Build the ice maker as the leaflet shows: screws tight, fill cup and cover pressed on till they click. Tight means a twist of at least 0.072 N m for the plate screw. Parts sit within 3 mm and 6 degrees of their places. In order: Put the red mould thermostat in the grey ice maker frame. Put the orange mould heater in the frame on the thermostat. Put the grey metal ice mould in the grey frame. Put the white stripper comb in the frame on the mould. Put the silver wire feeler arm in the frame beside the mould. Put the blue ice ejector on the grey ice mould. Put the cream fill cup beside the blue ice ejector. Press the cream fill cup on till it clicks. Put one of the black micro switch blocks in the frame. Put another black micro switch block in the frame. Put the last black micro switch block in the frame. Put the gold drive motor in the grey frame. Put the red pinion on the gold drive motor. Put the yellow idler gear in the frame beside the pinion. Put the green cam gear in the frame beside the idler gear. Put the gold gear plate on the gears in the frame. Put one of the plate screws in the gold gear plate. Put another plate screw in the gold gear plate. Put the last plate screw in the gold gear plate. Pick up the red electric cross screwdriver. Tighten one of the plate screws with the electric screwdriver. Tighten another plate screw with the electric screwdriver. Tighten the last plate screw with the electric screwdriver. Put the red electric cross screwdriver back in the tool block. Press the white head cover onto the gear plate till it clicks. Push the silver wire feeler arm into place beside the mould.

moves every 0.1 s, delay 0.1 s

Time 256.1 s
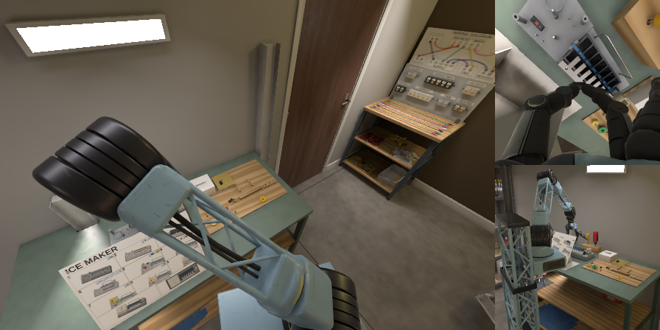C543 R383691363502600508525492597004t500491674i530625656m500519681r470627655e450548299

R465509475501534500500
R464511474500533500500
R465516475500530500500
R469520478500526500500
R476524483501519500500
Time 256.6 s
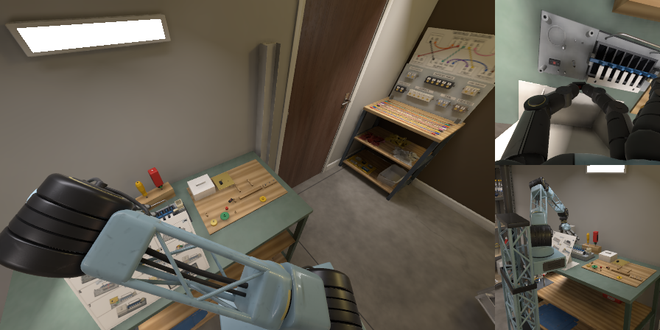C543 R365697350507600506573490568004t500491674i530625656m500519681r470627655e437562286

R484524488501512500500e484527490
R492522494e489520495
R497518498500502501500
R500511501
R501506500
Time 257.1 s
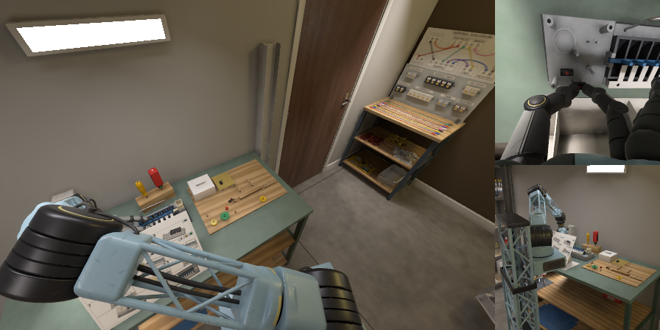C543 R359708346509599506583490555004t500491674i530625656m500519681r470627655e430575282

hold
R500501500
hold
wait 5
R499500499500501498500
R497501498501501496500
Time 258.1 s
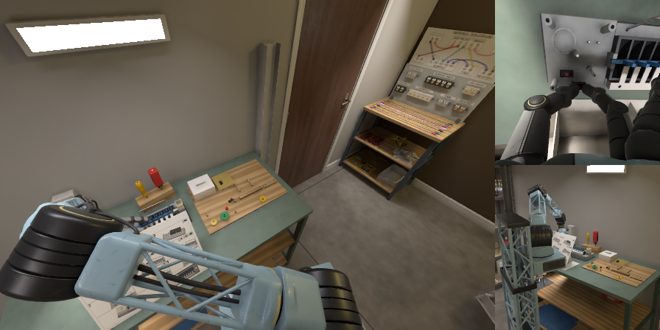C543 R359709346508599506583490555004t500491674i530625656m500519681r470627655e429575282

R497502497
R498501498501500498500
R500500500
hold
hold
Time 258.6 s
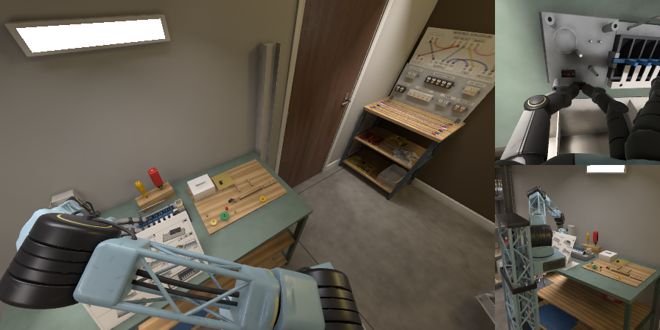C543 R358710345513599507583486554004t500491674i530625656m500519681r470627655e427579281

hold
hold
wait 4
R500500501501499500500
R500502501
R500504500
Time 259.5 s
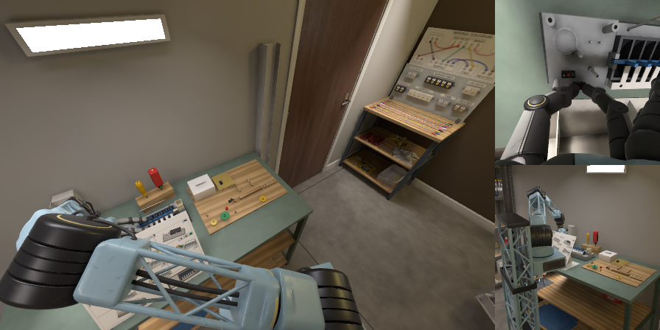C543 R358710346513599508582485555004t500491674i530625656m500519681r470627655e427579281

R500505500
R500504500
R501503500
R501503500
hold
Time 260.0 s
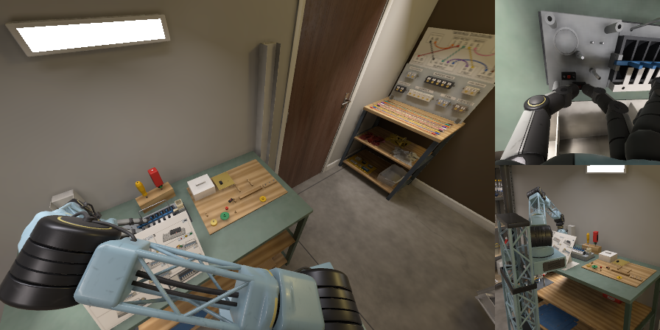C543 R358712346513599508582485555004t500491674i530625656m500519681r470627655e427580281

R500501500
R500500500
hold
Rt500496502
Rt500494503
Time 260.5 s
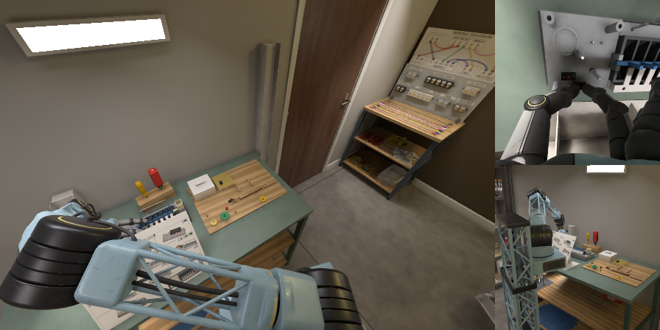C543 R358713346512599508582485555004t500491674i530625656m500519681r470627655e427581281

Rt500493503
Rt500493503m500492497
Rt500495502
Rt500498501
Rt500500499
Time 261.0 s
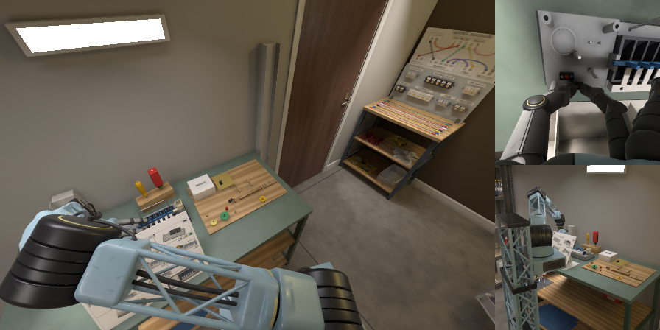C543 R358712346512599508582485555005t500486677i530625656m500514679r470627655e427580281

Rt500503497
Rt500505496
Rt500507495m500504499
Rt500508496
Rt500508497m500504499
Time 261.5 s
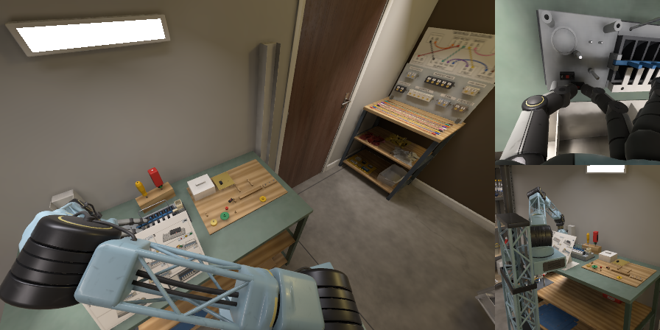C543 R358713346512599508582485555005t500490673i530625656m500518679r470627655e427581281

Rt500507499m500505500
Rt500506500m500503501
Rt500505500m500501501
Rt500502501
Rt500498502m500499500
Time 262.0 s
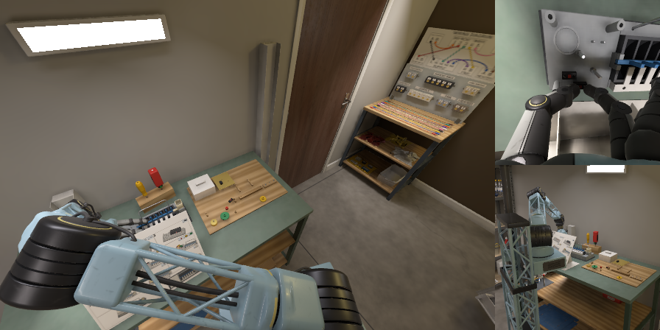C543 R358713345512599508582485555005t500493675i530625656m500521680r470627655e427581281

Rt500494502
Rt500492502
Rt500494500
Rt500495499
Rt500497498
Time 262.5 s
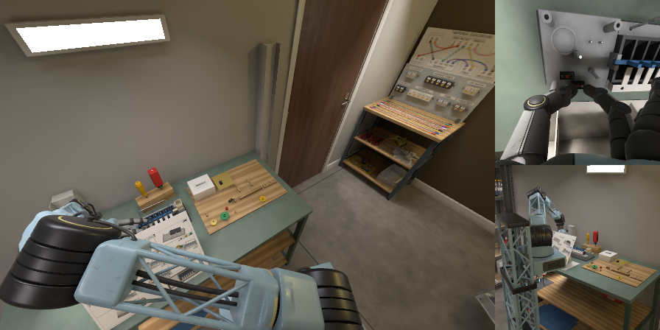C543 R358713346512599508582485555009t500488676i530625656m500521679r470627655e427580281

Rt500498498
Rt500499499
Rt500500501
Rt500504501
R499499499t500506500
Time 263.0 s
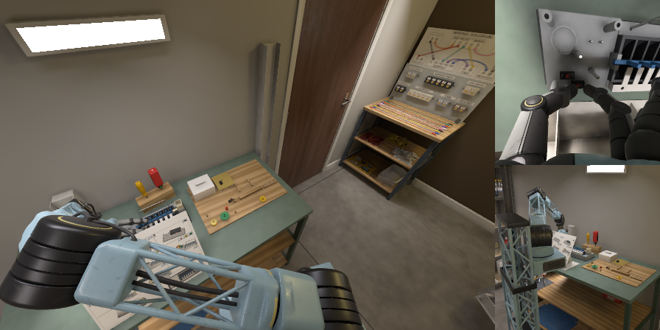C543 R358713346512599508582485555009t500488673i530625656m500521679r470627655e427581281

R499497499t500506500
R499493500t500501501
R500492500t500498501m500501499
R500493500t500496501
R501496500
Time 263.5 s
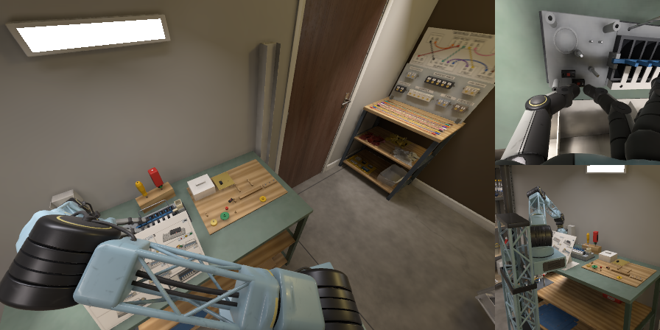C543 R358710345513599508582485555005t500492674i530625656m500521679r470627655e427580281

hold
Rm500501500
hold
R500500500
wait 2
R500499500
R500497500
R500496500
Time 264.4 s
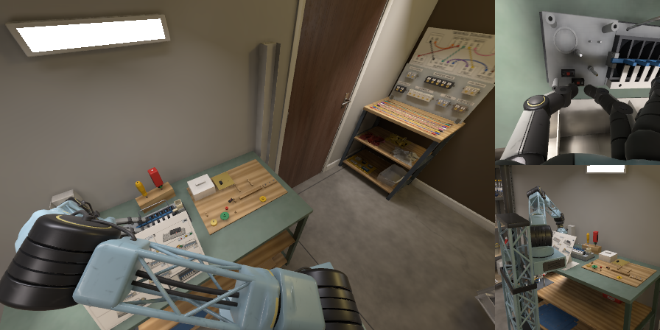C543 R358709345513599508582485555009t500489675i530625656m500522679r470627655e427579281

R501497500
R501498500
hold
hold
hold
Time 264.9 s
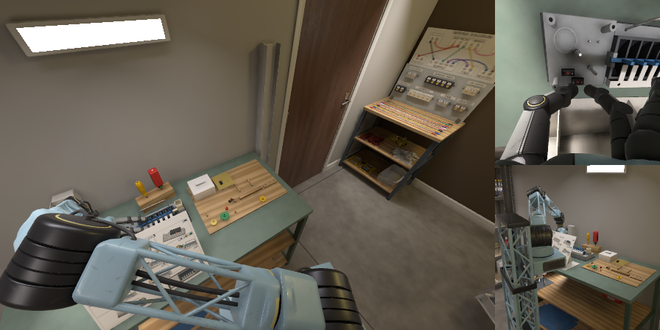C543 R358708345513599508582485555009t500489675i530625656m500522679r470627655e428578281

Rt500492501m500496500
hold
Rt500492501
Rt500494500
hold
Rt500498500
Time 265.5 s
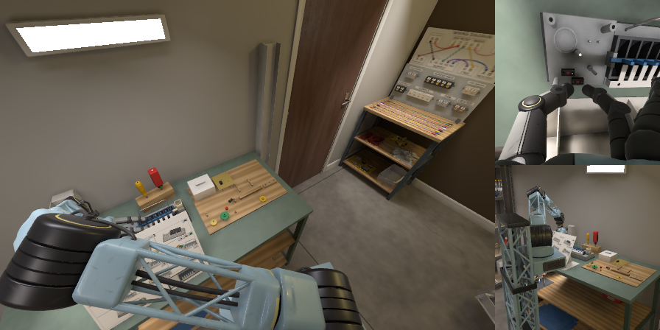C543 R358708345513599508582485555014t500481676i530625656m500519679r470627655e428578281

hold
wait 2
R502493501
R505487503
R515481509500499501500
R528482516
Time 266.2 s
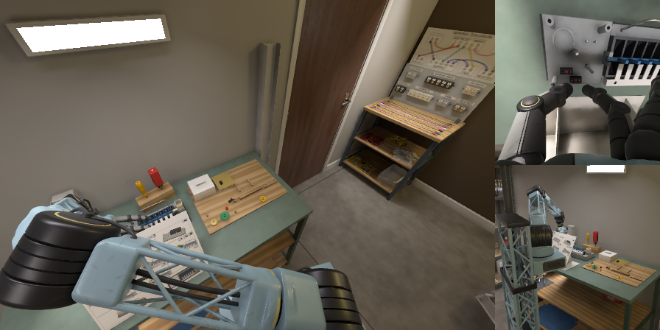C543 R359705346512599508582485555016t500479676i530625656m500518678r470627655e429576281

R541485526500498501500
R551491531499497500500
R556495534499496500500
R558498535499496501500
R557499536499496501500
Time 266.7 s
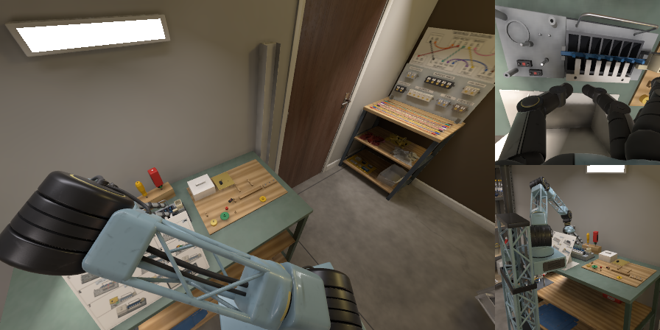C543 R385700362510599508579488560016t500479676i530625656m500518678r470627655e440559289

R557500536499496501500
R557500535499495501500
R558500535499495501500
R558499536499496501500e523485529
R558500536499496501500
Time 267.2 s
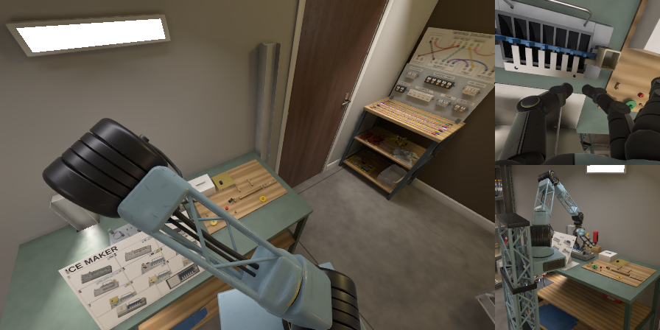C543 R411700378507600506575491566016t500479676i530625656m500518678r470627655e449550302

R557500535499495501500
R557499535499495501500
R558500536499496501500
R557503535499496501500
R557505535499496500500
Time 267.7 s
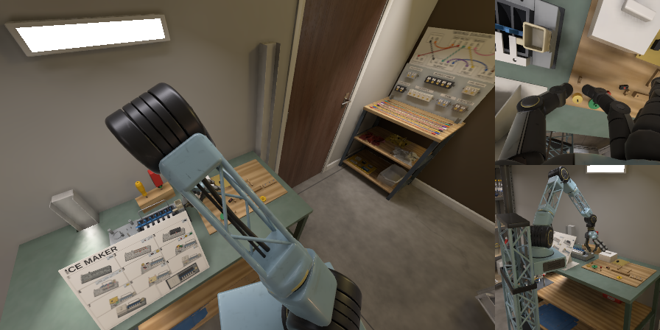C543 R442700397504600505569494573016t500479676i530625656m500518678r470627655e466543322

R557508535499496500500
R555512533499497501500
R551517531499497501500
R542521526
R532523520500498500500
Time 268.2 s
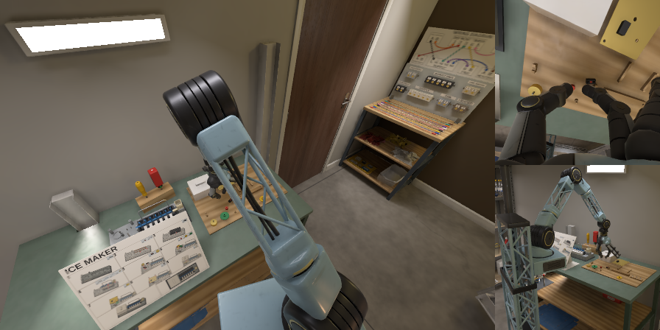C543 R468707413502600503564496577016t500479676i530625656m500518678r470627655e479546341

R521524513500499500500
R514523508
R506520503500500500500
R502516501
R501510500
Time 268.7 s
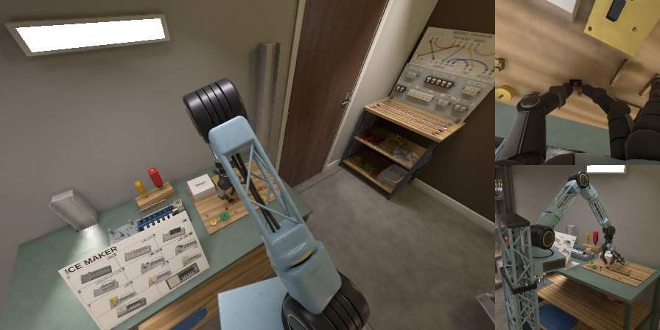C543 R475717417502600502563497577016t500479676i530625656m500518678r470627655e481552349

R501506499
hold
hold
hold
hold
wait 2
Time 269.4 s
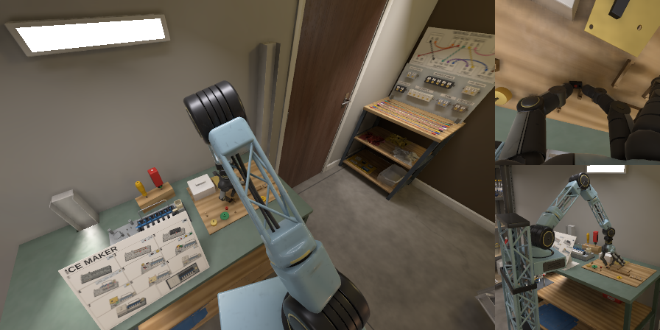C543 R475720417502600503563496577016t500479676i530625656m500518678r470627655e481554351

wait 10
R500504500
R500507500
R501507500
R501505500
hold
R500501499
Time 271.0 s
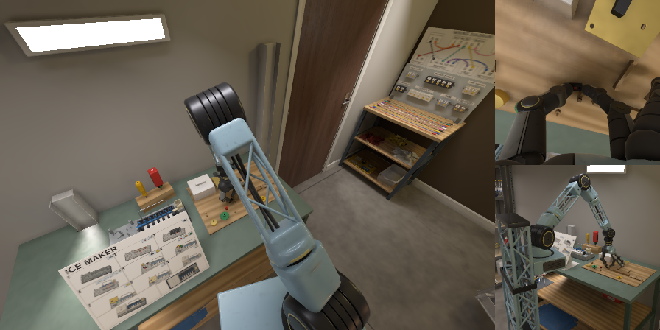C543 R475722417502600503563496577016t500479676i530625656m500518678r470627655e481556353

hold
hold
hold
hold
Rt500508499m500496500
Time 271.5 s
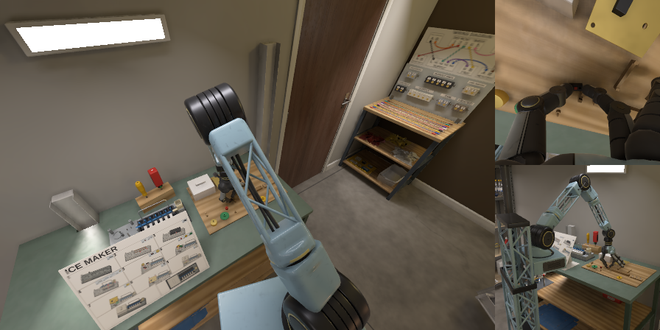C543 R475722417502600503563496577016t500479676i530625656m500518678r470627655e481556352

hold
Rt500508499m500496500
Rt500505500m500495500
Rt500503500
Rt500505499m500495499
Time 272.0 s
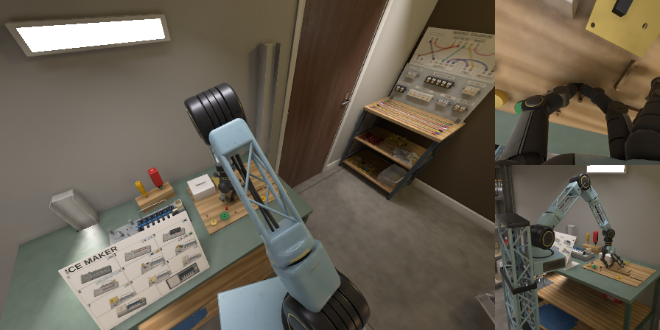C543 R475722417502600503563496577005t500487676i530625656m500515679r470627655e481556352

Rt500508498m500493498
Rt500510497m500492497
Rt500510497
Rt500510496
Rt500510496m500492497
hold
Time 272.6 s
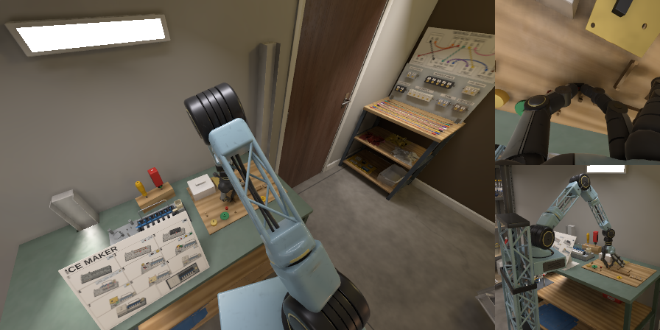C543 R475722417503600503563496577004t500489676i530625656m500517680r470627655e481555352

hold
R500494500
R499485500
R496471497500498500500
R492460493500496500500
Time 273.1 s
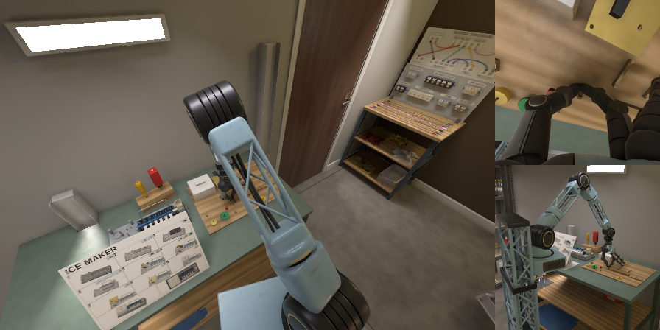C543 R474716416502600503563496578004t500491675i530625656m500518681r470627655e481552349

R481454485500490500500
R470454477500483500500
R459463468500475499500
R454473465501470499500
R456485467500470500500
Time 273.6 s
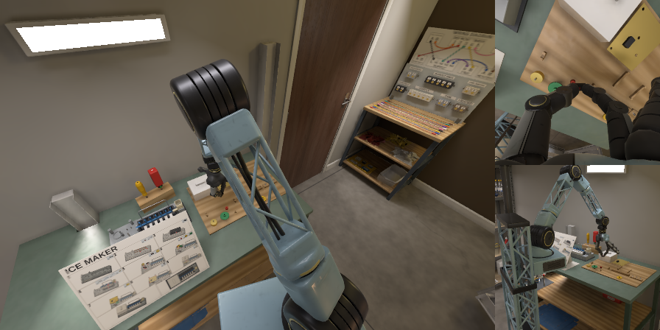C543 R461698406502600504539495592004t500491675i530625656m500518681r470627655e482539336

R463493471500473500500
R474498480500480500500
R481499485500485500500
R485500489500488500500
R485500489500487500500
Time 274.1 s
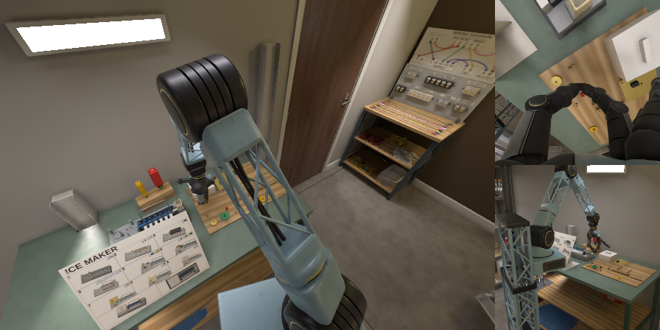C543 R446694394500600506501494600004t500491675i530625656m500518681r470627655e481535327

R479500486500483501500
R472499482500478501500
R466499479500473500500
R461500478501468500500
R458500478501466501500
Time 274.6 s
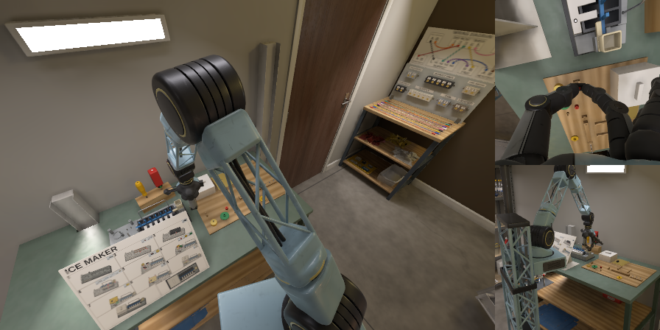C543 R432694386498600506464494593004t500491675i530625656m500518681r470627655e480535326

R458500480500466501500
R458500482500467501500e491507503
R457500484500466501500e490509505
R455500485501466501500e491511508
R455499487501466501500
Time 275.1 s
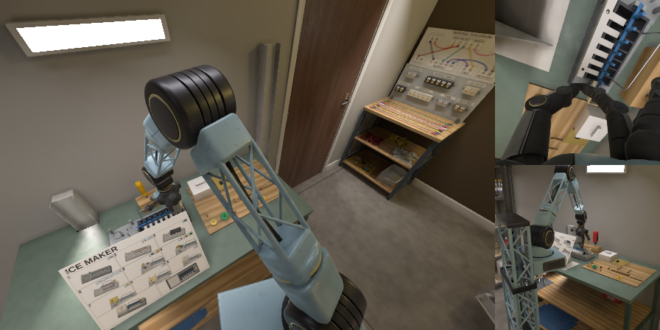C543 R411695377494600504418493556004t500491675i530625656m500518681r470627655e476538327

R454500489500467501500
R454500490500468501500
R458500492500472501500
R464500494500476502500
R473499496500483502500
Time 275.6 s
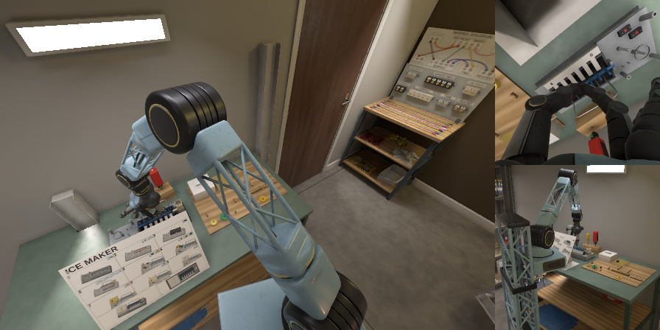C543 R386695371491600500400491501004t500491675i530625656m500518681r470627655e470548334

R480500497500487501500
R480499497500488501500
R476501497500486501500
R464503496500481501500
R455506494500476501500
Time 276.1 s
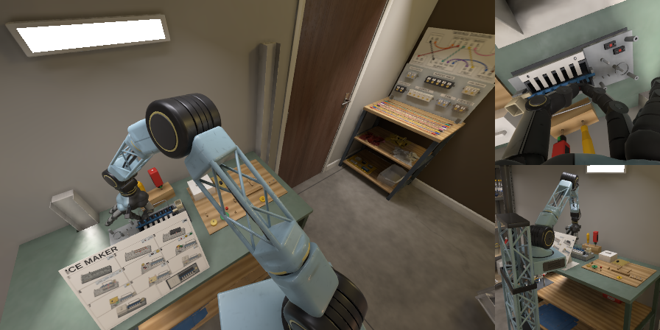C543 R373695369491600497404490474004t500491675i530625656m500518681r470627655e465556338

R452511493500476501500
R458516494500480501500
R469520496500487501500
R480522497500492501500
R490520499
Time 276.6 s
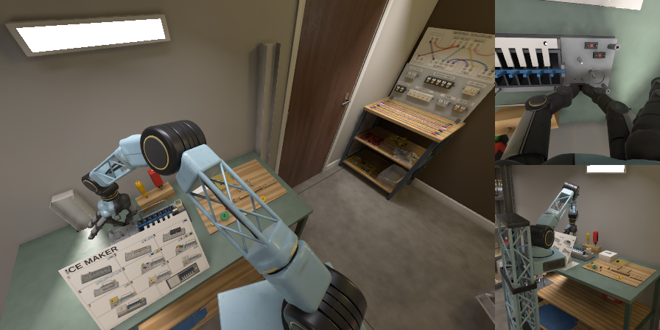C543 R355702367492599494416490447004t500491675i530625656m500518681r470627655e456571341

R496516500
R499510500
R500506499
R501503500
R501500500500499500500
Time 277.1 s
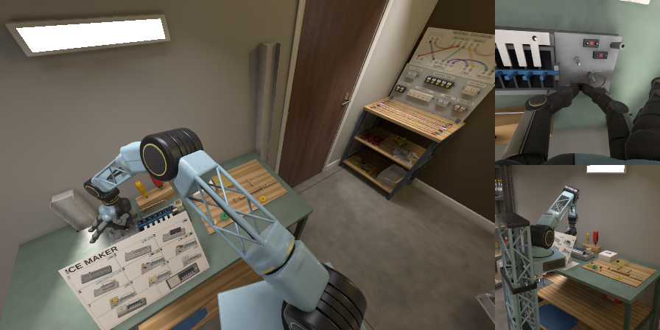C543 R353708367491599494417489446004t500491675i530625656m500518681r470627655e453577342

hold
R500499500
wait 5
R502501501500500499500
R504502501500500498500
R503502501
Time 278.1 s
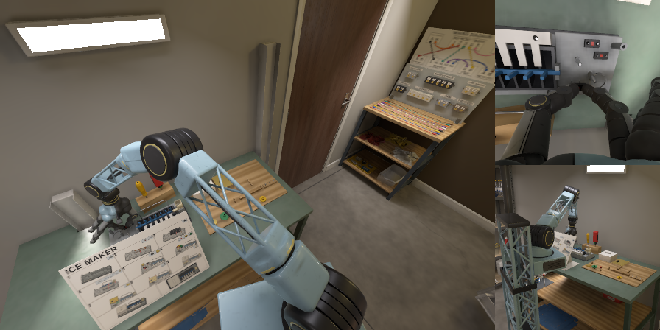C543 R354709367491599494417489445004t500491675i530625656m500518681r470627655e453577342

R502501500500501499500
R501501500
hold
hold
hold
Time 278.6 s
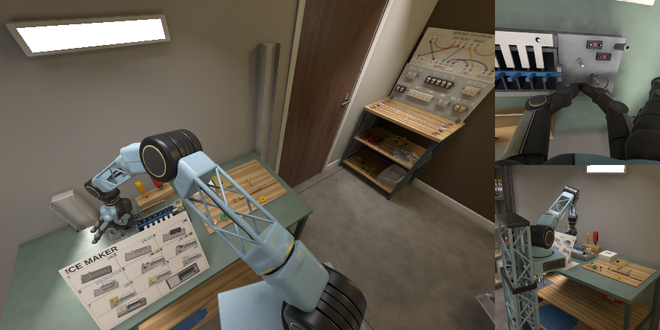C543 R354710367493600494416491446004t500491675i530625656m500518681r470627655e452578342

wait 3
R501500500500499500500
R501503501
R501505501499499501500
R500505500
R501504500
R500504499
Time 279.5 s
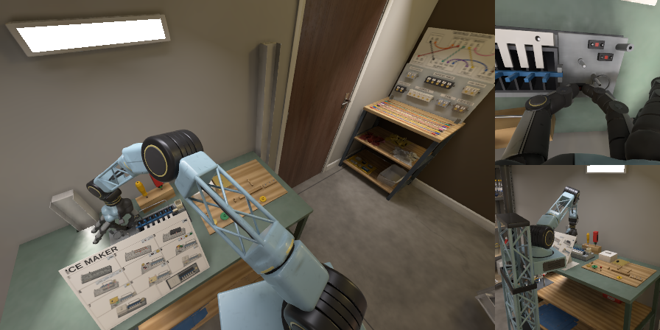C543 R355711367492599493417490445004t500491675i530625656m500519681r470627655e452579343

R500505500
R500504500
R501502500
hold
hold
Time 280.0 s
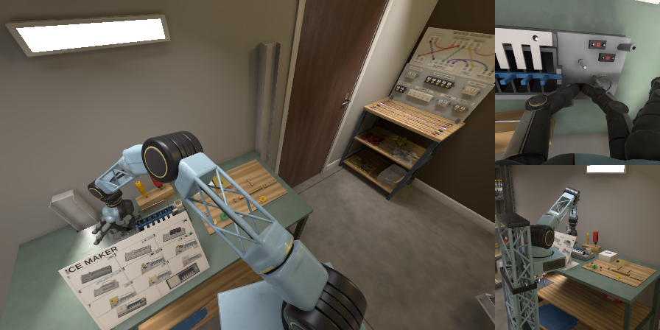C543 R355713367492599493417490445004t500491675i530625656m500519681r470627655e452580343

Rt500497500m500505500
Rt500496499m500504499
Rt500496498
Rt500497499m500504499
Rt500500501m500504499
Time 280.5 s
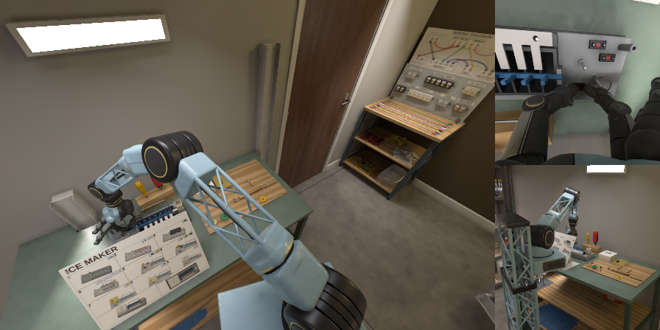C543 R355713367492599493417490445011t500488674i530625656m500522680r470627655e452580343

Rt500501501
Rm500503499
hold
Rt500501500
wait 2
R501499500
R502498501
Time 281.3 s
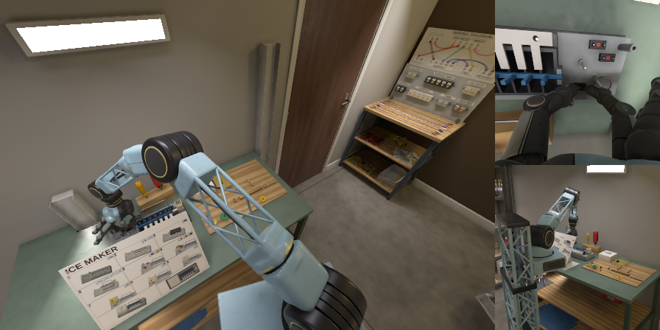C543 R355713367492599493417490445014t500489675i530625656m500526678r470627655e452580343

R502495501
R501493501
R500493500
R500494500
hold
